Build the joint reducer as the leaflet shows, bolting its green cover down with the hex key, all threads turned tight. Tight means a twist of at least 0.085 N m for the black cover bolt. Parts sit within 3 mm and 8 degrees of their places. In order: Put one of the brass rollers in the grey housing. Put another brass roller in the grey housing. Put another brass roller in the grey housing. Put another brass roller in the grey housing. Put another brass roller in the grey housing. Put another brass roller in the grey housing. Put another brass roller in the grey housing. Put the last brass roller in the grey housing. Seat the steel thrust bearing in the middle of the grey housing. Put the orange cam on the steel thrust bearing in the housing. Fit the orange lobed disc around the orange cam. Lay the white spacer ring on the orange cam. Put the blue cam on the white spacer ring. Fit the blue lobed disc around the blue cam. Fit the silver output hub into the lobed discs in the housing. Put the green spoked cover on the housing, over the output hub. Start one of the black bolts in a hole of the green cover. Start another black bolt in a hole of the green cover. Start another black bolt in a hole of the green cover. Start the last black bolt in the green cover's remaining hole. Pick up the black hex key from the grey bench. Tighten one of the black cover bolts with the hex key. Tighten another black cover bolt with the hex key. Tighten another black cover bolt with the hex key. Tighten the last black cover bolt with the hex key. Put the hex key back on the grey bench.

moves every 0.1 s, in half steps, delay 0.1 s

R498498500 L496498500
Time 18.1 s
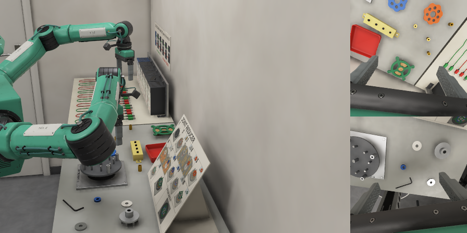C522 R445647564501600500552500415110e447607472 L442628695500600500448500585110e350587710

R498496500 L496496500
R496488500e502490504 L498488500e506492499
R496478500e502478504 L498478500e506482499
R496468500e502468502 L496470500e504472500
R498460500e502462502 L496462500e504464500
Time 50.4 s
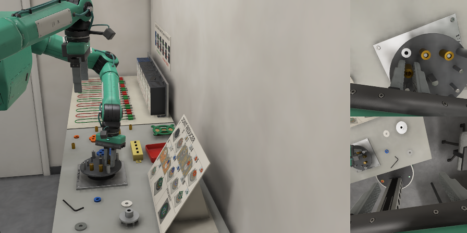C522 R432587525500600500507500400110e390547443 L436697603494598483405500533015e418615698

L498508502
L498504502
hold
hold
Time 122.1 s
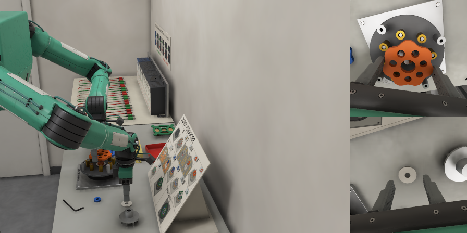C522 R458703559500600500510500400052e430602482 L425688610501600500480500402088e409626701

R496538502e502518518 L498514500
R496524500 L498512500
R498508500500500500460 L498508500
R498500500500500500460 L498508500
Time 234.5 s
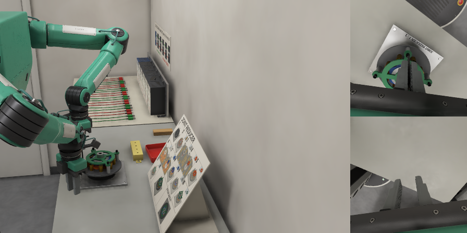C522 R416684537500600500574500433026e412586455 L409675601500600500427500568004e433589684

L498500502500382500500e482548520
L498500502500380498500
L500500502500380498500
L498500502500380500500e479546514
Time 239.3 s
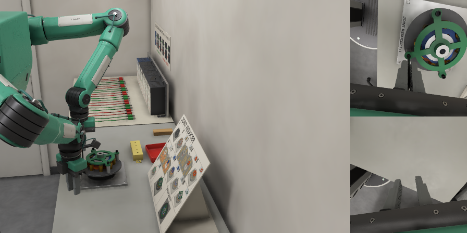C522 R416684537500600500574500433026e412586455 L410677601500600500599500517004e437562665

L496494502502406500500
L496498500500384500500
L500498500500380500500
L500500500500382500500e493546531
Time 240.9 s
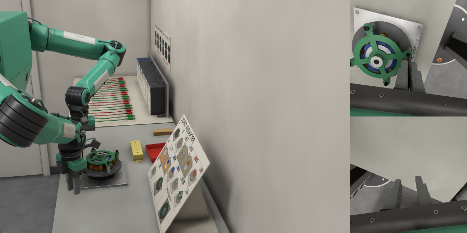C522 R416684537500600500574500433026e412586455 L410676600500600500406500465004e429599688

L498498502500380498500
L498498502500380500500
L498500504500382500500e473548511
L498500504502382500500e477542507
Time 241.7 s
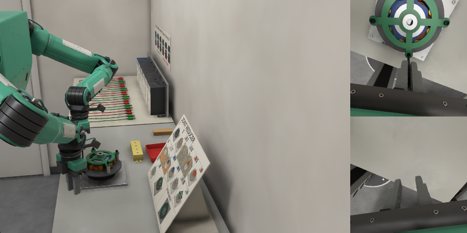C522 R416684537500600500574500433026e412586455 L410676601500600500559500419004e416621693

L498502500500474500500
L498504500
L498506502
L498506502500500500500
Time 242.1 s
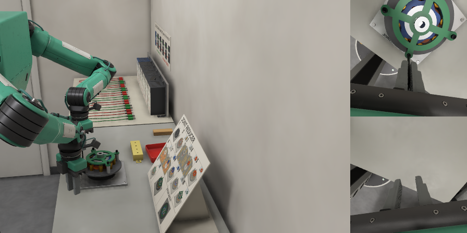C522 R416684537500600500574500433026e412586455 L410677601500600500568500427004e416623693

L496504502
L496502502
hold
hold
L496500502500544500500
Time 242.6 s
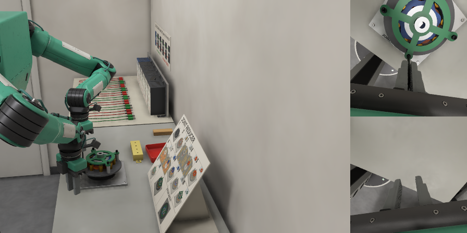C522 R416684537500600500574500433026e412586455 L410677601501600500568500427004e415623693

L498500502500590500500
L498500500500610500500e533448492
L498500500502610500500
L496500500500612500500
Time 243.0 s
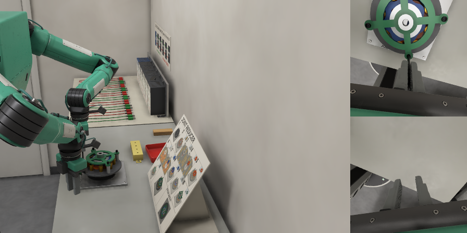C522 R416684537500600500574500433026e412586455 L410677601500600500523500403004e419617693

L496500500500612500500
L496500500500610500500e527450487
L496500500500612500500
L496500502500610502500
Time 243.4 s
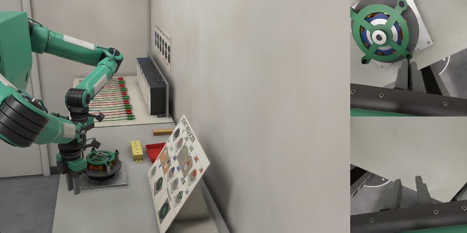C522 R416684537500600500574500433026e412586455 L410677600501600500444501417004e425606690

L496500502500610500500e520454484
L496500502500612500500
L496500502500610500500
L496500502500610500500e517452476
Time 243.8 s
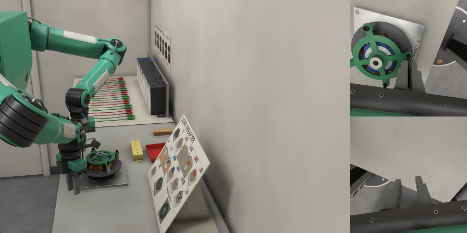C522 R416684537500600500574500433026e412586455 L410677600501600500401501485004e430596687

L496500502500610500500
L496500502500612500500
L496500502502610500500e515454470
L496500502502610500500
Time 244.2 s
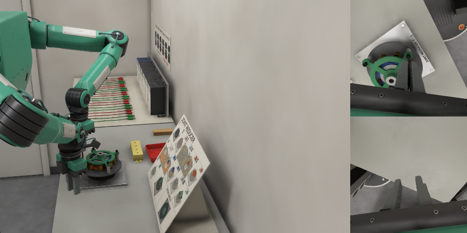C522 R416684537500600500574500433026e412586455 L410677601501600500421501562004e434586682

L496500502500610502500
L496500502500610502500e509454471
L494500505500610500500
L494500505500612500500
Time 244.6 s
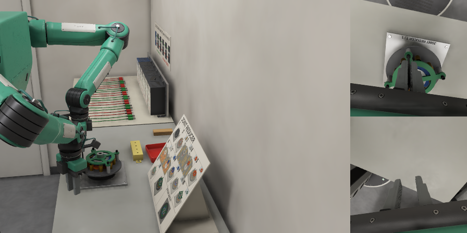C522 R416684537500600500574500433026e412586455 L410677601500600500490500600004e436576676

L496500504500608500500e504456465
L496500504502592502500
L496500502502572500500
L496500502500542500500
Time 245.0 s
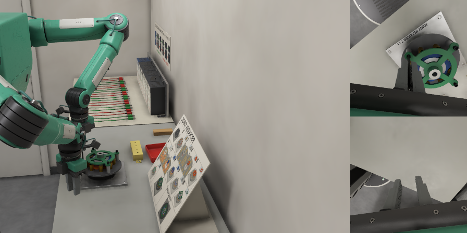C522 R416684537500600500574500433026e411587454 L410677601500600500566500575005e437566668

L496500502500516500500
hold
hold
L496500504500482500500
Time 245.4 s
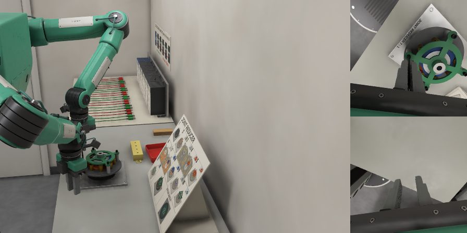C522 R416684537500600500574500433026e411587454 L409677601500600500575500566005e437565667

L496498504500468500500
L498486504500472500500
L500472504500478500500
L507468507500462500500
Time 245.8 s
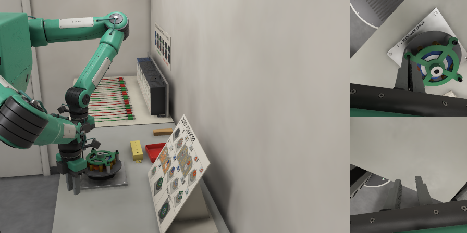C522 R416684537500600500574500433026e411587454 L409676601500600500563500578004e437565670

L513476511500438500500
L520482514500414500500e492506541
L524488515500398500500e491516543
L524490515500390500500e491518543
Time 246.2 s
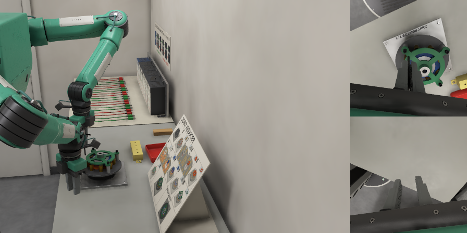C522 R416684537500600500574500433026e411587454 L412671603500600500527500596004e436566676

L520492516500388500500
L520492516500388498500
L520496514500388500500
L520496514500388500500e490526533
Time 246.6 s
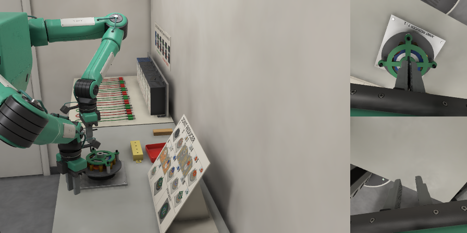C522 R416684537500600500574500433026e411586454 L418670606500600500440500580004e433572687

L518496514500388500500e489520527
L518496514500388498500e489520525
L517496512502386500500
L516498514500388500500
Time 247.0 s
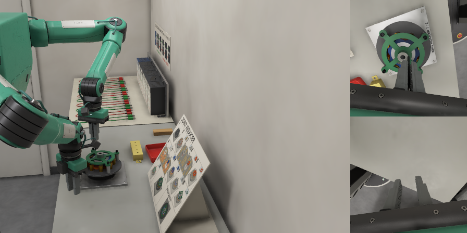C522 R416684537500600500574500433026e411587454 L422669609500600500402500519004e431575692

L518498514500388498500e487528526
L518498514500388498500e488520521
L517496512500388500500e488520521
L517496512500388500500e487524524
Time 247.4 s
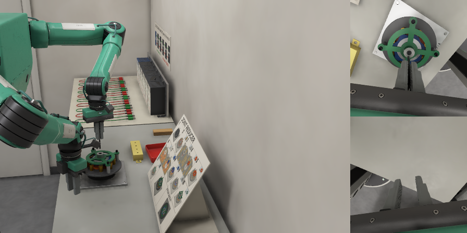C522 R416684537500600500574500433026e411586454 L426669612501600500426500432004e428582699

L518498514502388500500e488528517
L520498514500386500500e488520517
L520498514500386500500
L520498516500388500500
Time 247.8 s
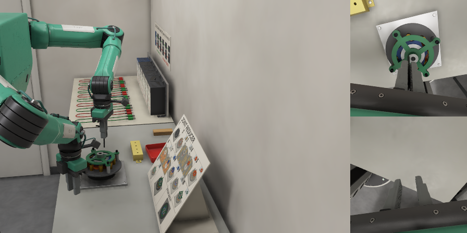C522 R416684537500600500574500433026e411587454 L430668614500600500490500400004e426585702

L522500518502390500500
L524500517502394498500e488518517
L524500517500406498500e489512513
L524502515500430500500e491510511
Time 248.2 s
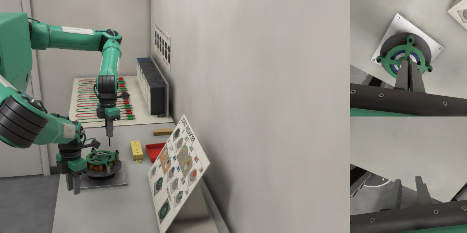C522 R416684537500600500574500433026e411587454 L436668618501600500572500430004e422591707

L518504514500456500500e494508505
L509502507500480500500
L502500504
hold
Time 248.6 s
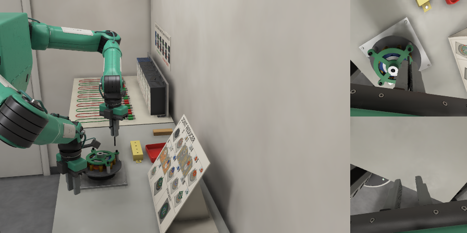C522 R416684537500600500574500433026e411587454 L440669620500600500589500453004e421592708

hold
L501508508
L504518514500498500500
L503522512
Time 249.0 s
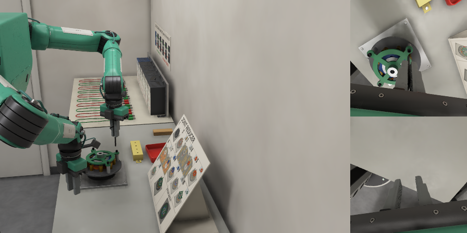C522 R416684537500600500574500433026e411587454 L440671621500600500588500453004e421592708

L499520506
L496516500
L498512500
L498510500
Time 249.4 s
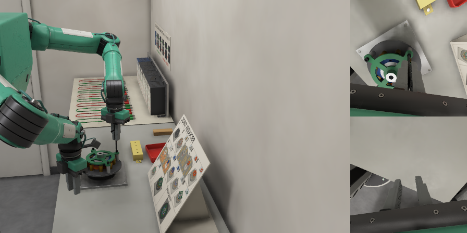C522 R416684537500600500574500433026e411587454 L441675622500600500589500454004e420595708

L498510500
hold
L496502500
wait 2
L498502502498542500500
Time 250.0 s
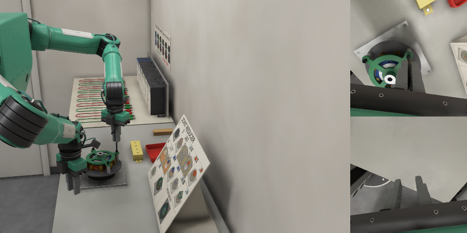C522 R416684537500600500574500433026e411587454 L441676622500600501589500454004e420595708

L498500502498584500500e508480495
L498500500500600500500
L498500500500602500500
L498500500500602500500e511476491
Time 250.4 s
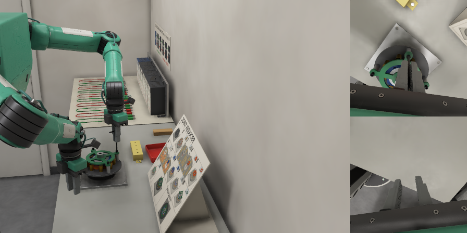C522 R416684537500600500574500433026e411586454 L441676622501600500558500418004e421592707

L498500500500594500500
L498492500500560500500
L498486502500514500500
L496488502500462500500
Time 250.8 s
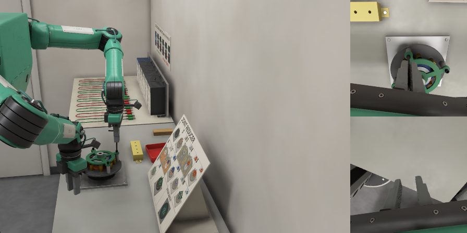C522 R416684537500600500574500433026e411587454 L441676621500600500498500400004e423588706

L496494502500422500500
L496498502500404500500e494518503
L498498502500400500500
L498498502502400500500
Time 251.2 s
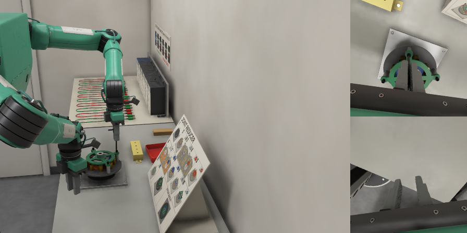C522 R416684537500600500574500433026e411587454 L441675622500600500544500410004e421590707

L496500502502406500500
L496502502500440500500e496510502
L496502502500478500500
L498502502
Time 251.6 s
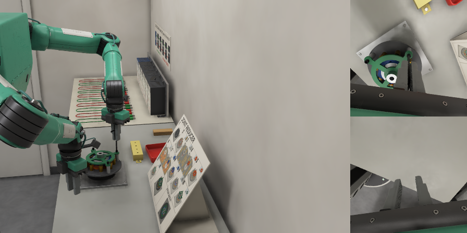C522 R416684537500600500574500433026e411587454 L441675622500600500588500452004e420594708

L498504500
L498506500
L498506500
L498508500
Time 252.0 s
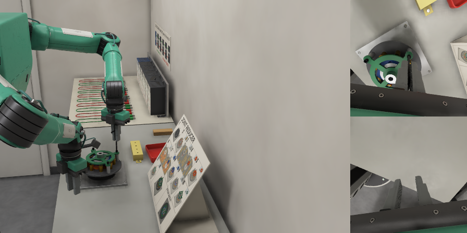C522 R416684537500600500574500433026e411586454 L441675622500600501589500454004e420594708

hold
hold
L498498500
L498492500
L498490500
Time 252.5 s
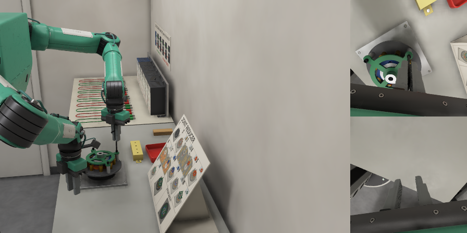C522 R416684537500600500574500433026e411587454 L441675622500600501589500454004e420594708

hold
L496500500
L498504500
L498506500
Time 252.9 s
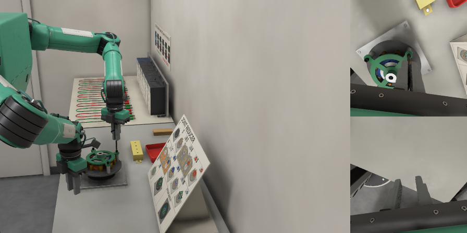C522 R416684537500600500574500433026e411587454 L441675622500600501589500454004e420594708

L498506502
L498506502
L496506502
L496504502500498500500
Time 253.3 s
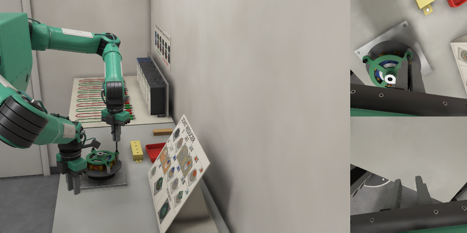C522 R416684537500600500574500433026e411587454 L441676622500600500589500454004e420595708

hold
L496502502500500500500
hold
L498502502500508500500
L498502502500548500500
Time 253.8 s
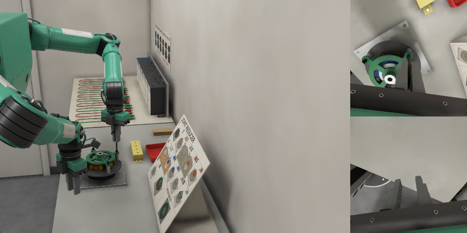C522 R416684537500600500574500433026e411587454 L441676622501600500589499454004e420595708

L500500500500594500500
L500500500500616500500e515472486
L498500500500620500500
L498500498500620500500
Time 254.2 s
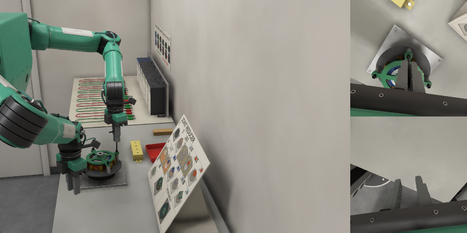C522 R416684537500600500574500433026e411587454 L441676622500600500550500414004e421591707

L498500498500618500500e514472484
L498500498500620500500
L496500498500620498500
L496500498500620498500
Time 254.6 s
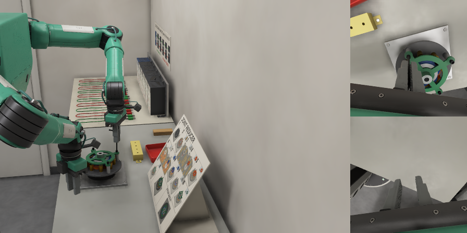C522 R416684537500600500574500433026e411587454 L441676621500600500465500406004e424585705

L496500500500620500500e510476485
L496500500500620502500
L496500500500620500500
L496500500498620500500e507480489
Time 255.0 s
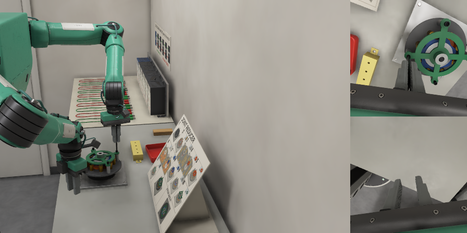C522 R416684537500600500574500433026e411586454 L441676621500600500402500478004e426580702

L494500501498620500500
L494500503500620500500
L494500503500620500500e508478485
L496500502500618500500
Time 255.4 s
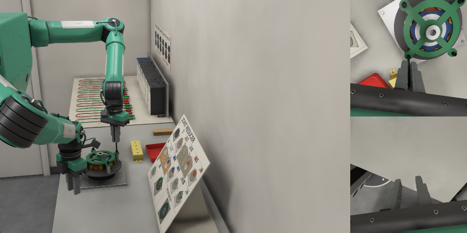C522 R416684537500600500574500433026e411587454 L440676621501600500422501562004e427574700

L496500502500618500500
L496500502500620500500e506482485
L496500504500622500500
L496500504500620500500
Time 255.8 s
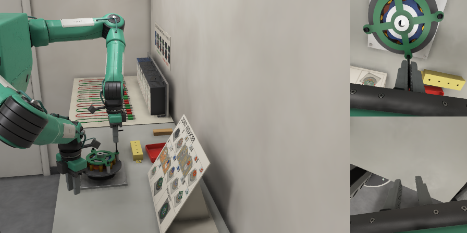C522 R416684537500600500574500433026e411587454 L440676621501600500487500599004e428571698

L498500504500620500500e502498496
L498500504500620500500e498510504
L498500504500610500500
L498492502500570500500
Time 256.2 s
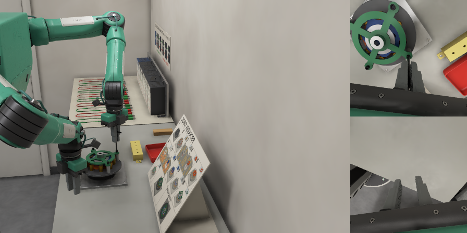C522 R416684537500600500574500433026e411586454 L440676622501600500569500572004e428570698

L498486502502518500500
L496488500502454500500
L496494500500406500500
L496498500500384500500e497520506
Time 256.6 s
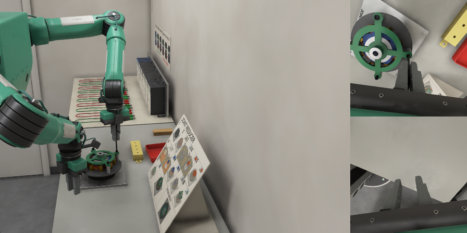C522 R416684537500600500574500433026e411586454 L440675622501600500573499568004e428570699

L496498498500382500500
L498498496500382500500
L498498498500380500500e495520511
L498500500500380500500
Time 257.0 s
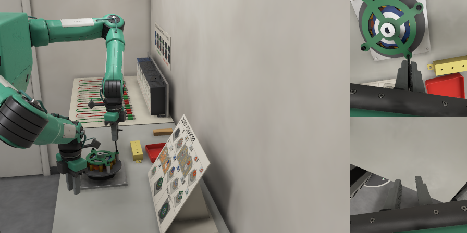C522 R416684537500600500574500433026e411587454 L440675621500600500495500600004e427574701

L500500500500380498500
L500500498500380498500e495524509
L500498498500380500500
L500498500500380500500e495522507
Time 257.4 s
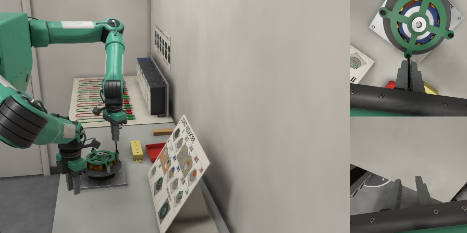C522 R416684537500600500574500433026e411587454 L440675621500600500427500568004e426578702

L500498502500380500500
L500498502500380500500
L500500502500382500500e494522505
L500500502500380498500
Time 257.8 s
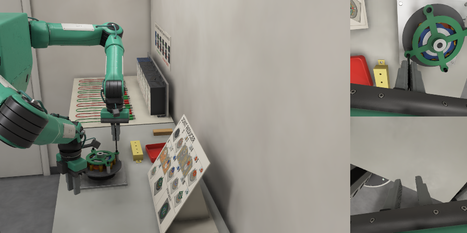C522 R416684537500600500574500433026e411587454 L440675621500600500401500486004e424583704

L500498502500380498500
L498498502500380500500e492524505
L498500504500380500500
L498498504502380500500
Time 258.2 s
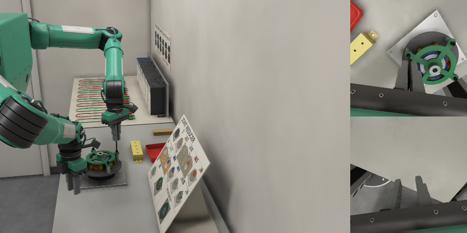C522 R416684537500600500574500433026e411587454 L441675621500600500448500415004e423588706

L498500504500380500500e491528505
L498498504500380500500
L496498502500380500500
L494498503500380500500e491524505
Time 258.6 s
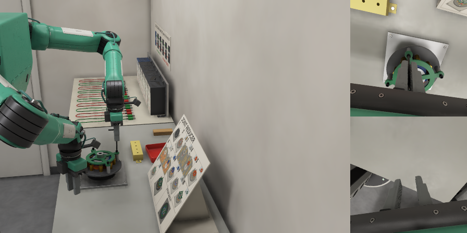C522 R416684537500600500574500433026e411587454 L441675622501600500532500405004e420593708

L496500502500390500500
L496500502500428500500
L498502500500474500500
L498504500
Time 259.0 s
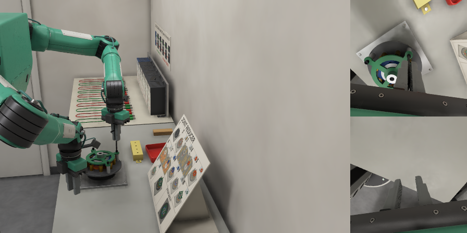C522 R416684537500600500574500433026e411587454 L441675622500600500588500452004e418598709

L498506500
L498506502500500500500
L496504502
L496502502
